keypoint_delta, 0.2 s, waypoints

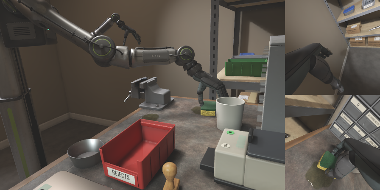R 276 308 808, 0 100 0, 94 0 -34, 49, tips 18 20 148, 25 87 150, 5 86 149, -15 83 145, -33 83 130. L -98 48 1775, 0 100 0, -97 0 -23, 114, tips 18 13 147, 25 -124 148, 5 -124 149, -15 -125 145, -33 -123 122. Camera 337, -2 28 96, 100 8 0

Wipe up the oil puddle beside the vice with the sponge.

R476508508515501494485501505t499506499i500497499m500498499r500498500l500500500 L500500500500500500500500500
